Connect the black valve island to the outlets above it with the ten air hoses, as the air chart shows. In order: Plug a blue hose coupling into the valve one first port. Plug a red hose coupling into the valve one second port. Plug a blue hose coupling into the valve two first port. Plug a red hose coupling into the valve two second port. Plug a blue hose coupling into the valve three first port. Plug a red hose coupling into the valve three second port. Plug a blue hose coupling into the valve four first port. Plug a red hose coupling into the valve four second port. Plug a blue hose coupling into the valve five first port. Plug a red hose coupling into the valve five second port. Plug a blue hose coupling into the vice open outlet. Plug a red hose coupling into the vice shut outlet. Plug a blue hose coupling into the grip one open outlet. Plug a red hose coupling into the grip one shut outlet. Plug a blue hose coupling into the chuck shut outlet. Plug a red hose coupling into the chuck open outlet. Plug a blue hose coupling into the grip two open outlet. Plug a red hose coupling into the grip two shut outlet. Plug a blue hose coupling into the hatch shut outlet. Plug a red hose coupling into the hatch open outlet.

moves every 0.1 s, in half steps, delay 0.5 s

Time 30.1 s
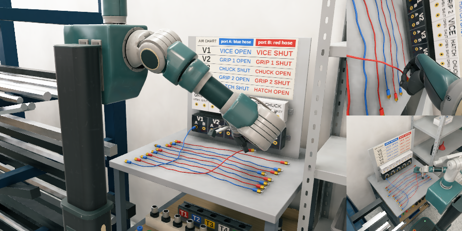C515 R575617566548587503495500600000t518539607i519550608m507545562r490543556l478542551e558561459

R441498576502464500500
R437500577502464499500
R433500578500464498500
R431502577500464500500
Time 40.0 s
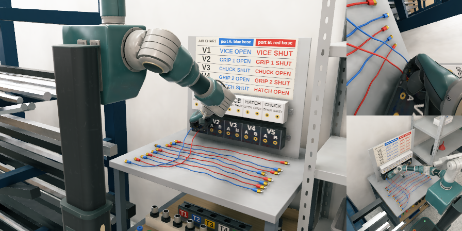C515 R535620642527585544415500552000t519539605i519552607m507544566r490542559l478541552e540558531

R491484479i500498500r500500501
R492474467t500502500l501500501e535490468
R498470444500506500500
R503468424500514502500l500500501
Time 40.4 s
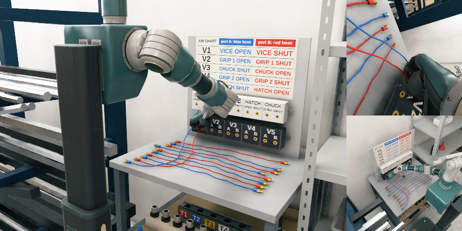C515 R535619641527585545415500553007t517531607i518563608m506544573r490540565l478539557e541558530

R508474413500522502500
R510480412500530502500
R512484414497534503500
R513486419497536503500
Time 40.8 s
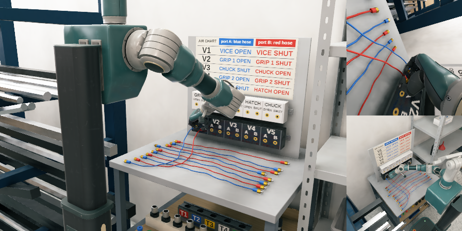C515 R534616636528585544415500553006t517532607i518562608m506543574r490540566l479539559e546558525

R515490423500536502500
R517494424500536500500
R517494426500534500500
R516494428498534501500
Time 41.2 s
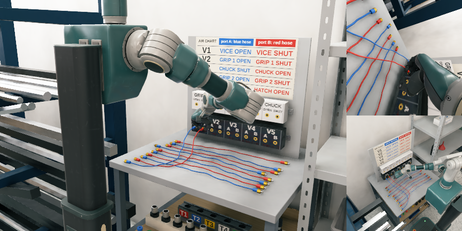C515 R537611617535585539427499568005t517532607i518562608m506543574r490540566l478539559e557557507

R518496430498536501500
R518498430498536500500
R518498430500536500500
R517498432500536500500
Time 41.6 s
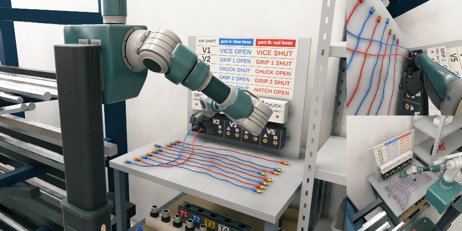C515 R542609599543586528448498585006t517532607i518562608m506543574r490540566l478539559e559561490

R518502430498534500500
R518504430498534501500
R520502431498536501500
R520504431498536500500
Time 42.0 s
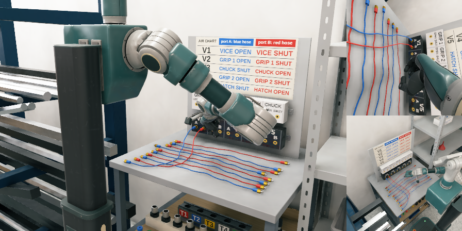C515 R546608583547587515472498596006t517532607i518562608m506543574r490540566l478539559e558564477

R520506429498536500500
R521506427500536500500
R523508425498536500500
R524512423498534500500
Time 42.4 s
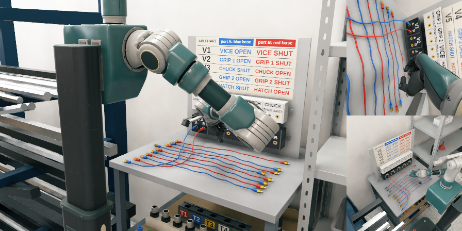C515 R551608567548587502498498600006t517532607i518562608m506543574r490540566l478539559e556565466

R524516422498534501500
R525520418498536501500
R528528416500532500500e502462453
R529536419500526500500
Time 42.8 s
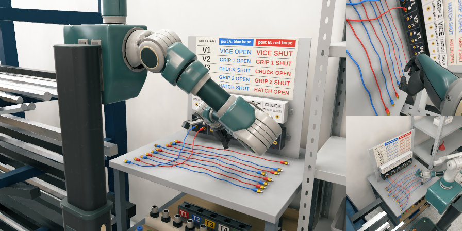C515 R556610551547588489525498597006t517532607i518562608m506543574r490540566l478539559e554564455

R525544434498516500500
R518546455
R508532477
hold
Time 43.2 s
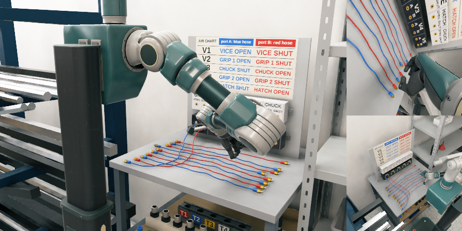C515 R562614533541588477549499587006t517532607i518562608m506543574r490540566l478539559e553559445

hold
hold
hold
R508516492
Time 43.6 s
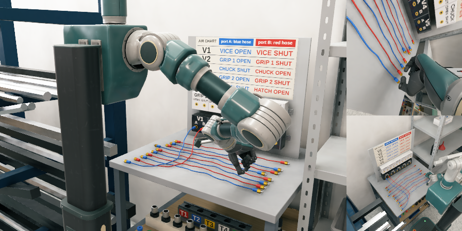C515 R567623520539588473558500582006t517532607i518562608m506543574r490540566l478539559e553553437

R520536487500502500500
R522542485
R517536490502502500500
R510530492
R506526493500500500500
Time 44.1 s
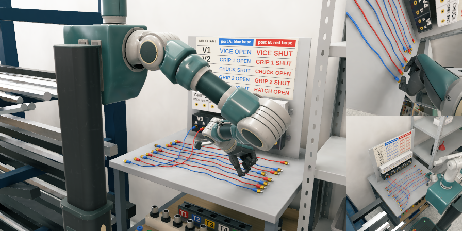C515 R567624520539588473557500582006t517532607i518562608m506543574r490540566l478539559e553552437

R501520496
R498514500
R498512500
R498508500
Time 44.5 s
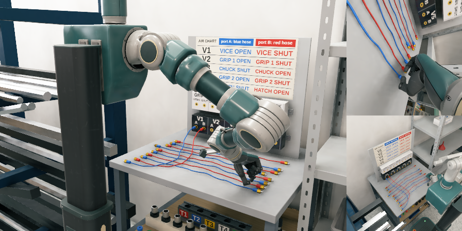C515 R572632518538588473558500581006t517532607i518562608m506543574r490540566l478539559e552553436

hold
R499504498
hold
hold
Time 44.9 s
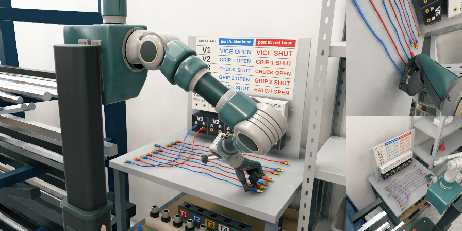C515 R573637517538588473559500581005t517532607i518562608m506543574r490540566l478539559e551555437

hold
hold
R500502498t500504500i500495501
hold
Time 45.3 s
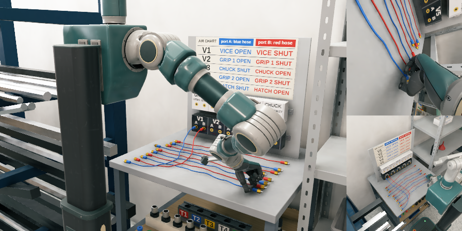C515 R573638517538588473558499581005t517532607i518562608m506543574r490540566l478539559e550556437

R501502496
R499502496t501502500i501495500
Rt500502500i501495500
Ri501495500
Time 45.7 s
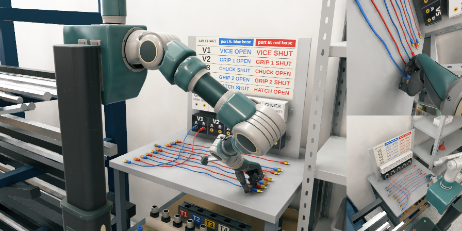C515 R573638517538589473558499581005t517532607i518562608m506543574r490540566l478539559e550556437

Rt500500499i501495500
Rt500497499
Ri500495499
Rt500500499i500498499
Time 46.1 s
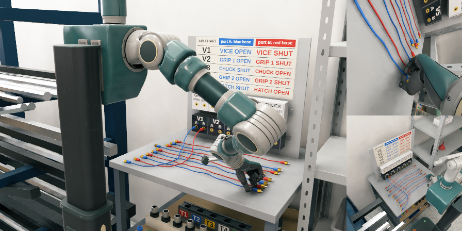C515 R573637517538589473558499581000t518537607i519556608m506543574r490540566l478539559e551556437

Rt500506498i500497498m500500499r500500499l501500499
Rt500510496i501494496m500500497r500500497l501500497
Rt501512494i502491494
Rt501511494m500500497r500500497l501500497
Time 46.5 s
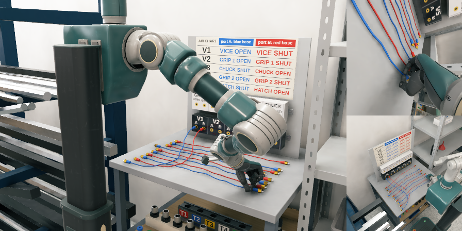C515 R573637517538589473559499581000t518535606i520552608m506543574r490540566l478539559e551556437

Rm500500497r500500497
Rm500500497r500500497l500500498
R498498500t501514492i503488492m500500497r500500497l500500498
R501486504t502521486i504482486m500500497r500500497l500500498
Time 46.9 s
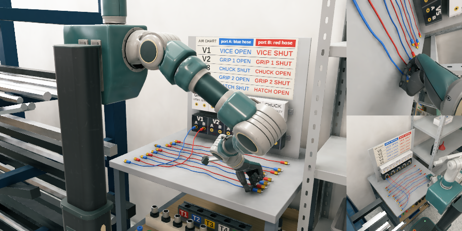C515 R573638517538589473559500581000t518537606i519551607m506544572r490540564l479539557e551556437

R507470512t502520487i504482487m500500497l500501498
R515460529500494500500t501516490i503486490m500500497r500501497l500501498
R523456549500484500500t501512493i502489493m500500497l500501498
R527454571500474498500t501512494i502490493m500501498
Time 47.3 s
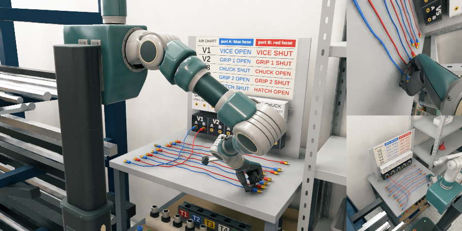C515 R573638517538589473559500581000t518537606i519551607m506544568r490540561l479540555e551556437

R528456586500466498500r499501499l500501499
R520464590500464500500t501513493i502488492m500501499e523496539
R512468592502462499500t501515491i503486490r500502499
R504472590502462499500t501518489i503484488
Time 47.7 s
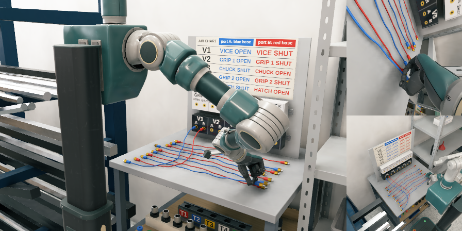C515 R576631521539589474556500583000t518537606i519550607m506544564r490540558l479541552e552554437

R495476585500462498500t502520487i504483486
R485480583502462499500t502522485i504481484
R479482581502462500500t503523483i505479482r499501500
R473484580502462500500
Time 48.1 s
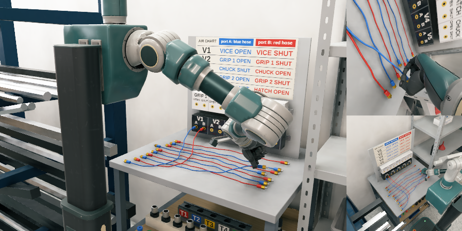C515 R582623540544588484534500594000t518537607i520551608m506545563r490541556l478542551e557553445

R468486578502462499500
R462488575500462498500
R457490572500464498500
R453492571502464500500t503523483
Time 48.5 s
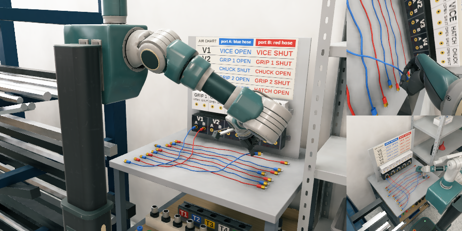C515 R581618559548588498505499600000t518538606i519551608m506545562r490543556l478542551e560555455

R449496570502462500500
R447496569500462498500
R443498568500462498500
R441500570500462500500
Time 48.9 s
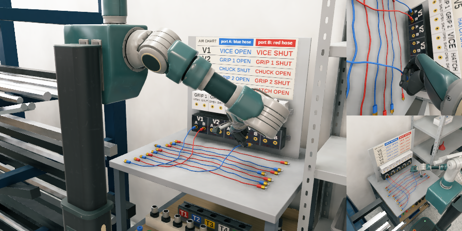C515 R574616577547587512477500597000t518538606i519550608m506545562r490543556l478542551e563556466

R439502571500464500500
R434504574502464499500
R431508577502464499500
R435510578500470498500
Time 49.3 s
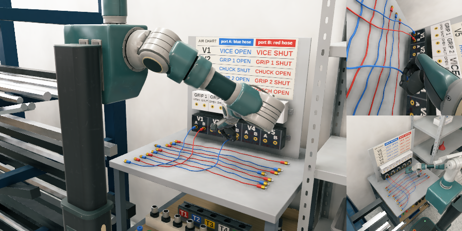C515 R563615593543587525450500587000t518538606i519550608m506545562r490543556l478542551e564555479

R441512576500478500500
R458512566500488500500
R478510552e469502556
R491504527
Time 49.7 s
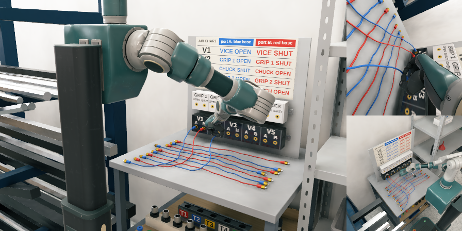C515 R549616610535587536428500570000t519538606i519550608m506545562r490543556l478542551e563554496

R496500507t502521486i505480484
Rt502519487i504482486
Rt501515491i503486490m500501499r500501499l500501499
Rt501512493i503488492
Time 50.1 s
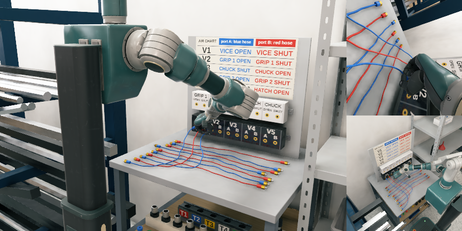C515 R539619626529587540419500559000t519538606i519551608m506545562r490543556l478542551e555556514

R496498499r500500499
Rm500499501l500500501
Rr500499500
R500500502
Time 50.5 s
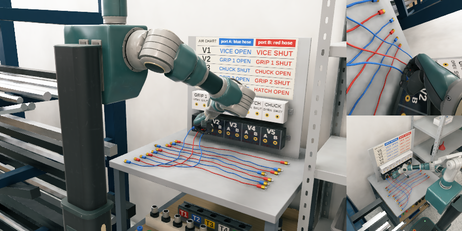C515 R539620628529587540419500559000t519538607i519551608m506545562r490543556l478542551e553555517

R507500514498496500500
R512502526498492501500
R509500523l501499500
R502500509
R501496504
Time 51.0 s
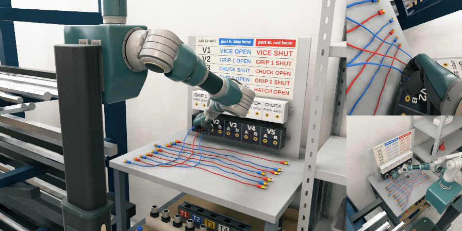C515 R539620628529587540419500559000t519538607i519551609m506545562r490543555l477543551e553555517

R503496505
R502500507
R503500505
R503498505
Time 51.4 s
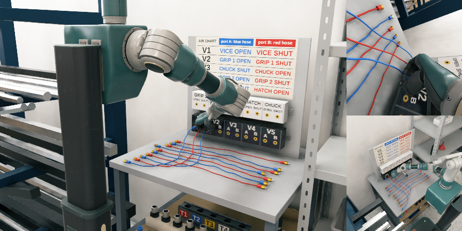C515 R541620632527587540417500556000t519538607i519551609m506545562r490543555l478542551e550556522

R506496508t501515492i503486490
R508496508t501517490i504484488
R510496511t501519488i504483486
R511496513t502521486i505481484
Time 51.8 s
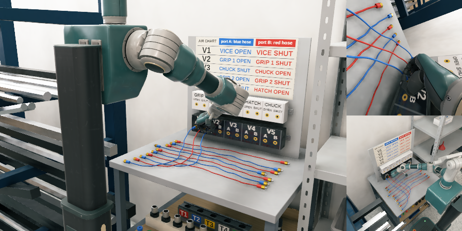C515 R542620633527587540417500556000t519538607i519551609m506545562r490543555l478542551e549556523

R511496513t502523484i505479482
R513494514t502524484i505479482
R515494514503502497500
R511496513
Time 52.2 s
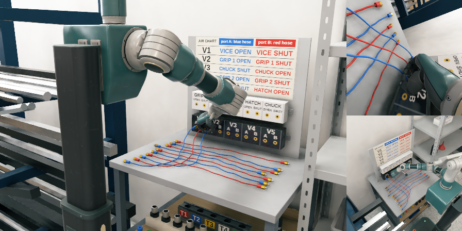C515 R543620634527588540417500556000t519538607i519551608m506545562r490543555l478542551e548556525

hold
R514494512
R514496512502500499500
hold
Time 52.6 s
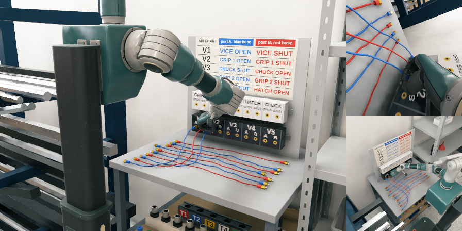C515 R544620635527587540417499556000t519538606i519550608m506545562r490543555l478542551e547556526

hold
hold
hold
hold
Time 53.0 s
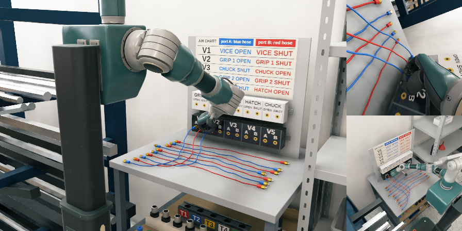C515 R544620635527587541417500556000t519538606i520550608m506545562r490543555l478542551e546556526

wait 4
R510496509
R507496504t502519488i504484487m500500502r500499502l500500501
R506496501t500507495i501497495m500499506r500499503l501499503
R504496499t499496501i499509500m500500507r500499506l501498507
R501496496t498493502i498511501m500499509r500498508l501498505
R497494495t498491502i498510501
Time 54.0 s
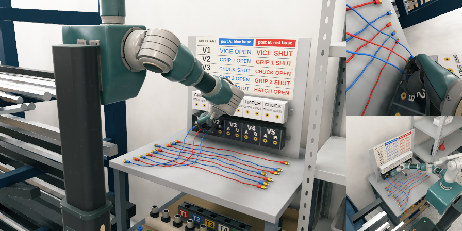C515 R544620635527587541417500556000t519538606i519550608m506545562r490543555l478542551e546556526

R495496495i498508501r500499504l500500502
R492496492t500499499i500502500
R490484481i500499500l500500502
R492472465500502500500
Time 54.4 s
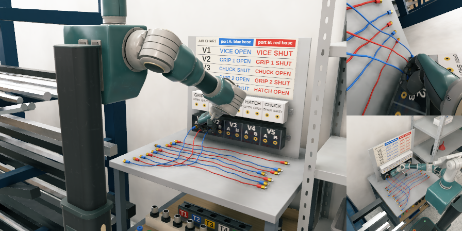C515 R544620635528587541417500556000t519538605i519555607m507544569r490541560l479540556e547556525

R498466442500508500500t500501500i500498500e550478443
R503468424500518500500i500499500
R507472417500526502500
R508478420500532502500
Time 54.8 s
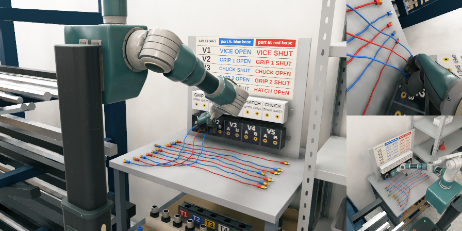C515 R544619634528587542417500556008t517531606i518564608m507543574r490540566l478539558e549556524

R510484422500536502500
R511488424500538502500
R514490427500536502500
R516492430498536501500
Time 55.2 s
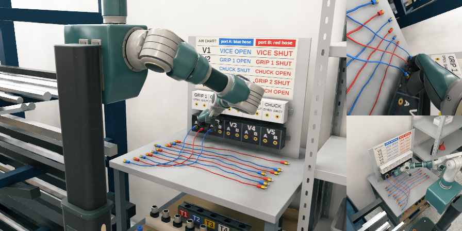C515 R545613620532586539423500564006t517532606i518562608m507543574r490540566l478539559e559552511

R517494432498538501500
R517496434500538500500
R515498434500536500500
R515498434498536500500
